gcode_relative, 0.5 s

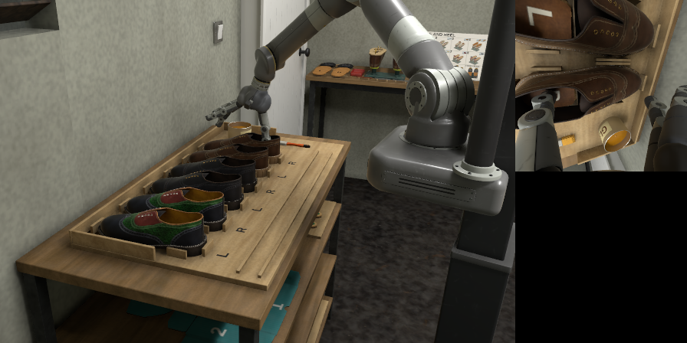R 725 -236 104, 32 7 -94, 92 19 33, 152, tips 0 -92 176, 30 123 158, 0 90 178, -30 125 157. Base. Camera -135 1151 641, 46 -80 -39, -86 -50 2

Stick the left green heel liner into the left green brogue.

G91 G1 X-2.8 Y-1.8 Z3.6 A-0.8 B3.7 C0.1 S152.3
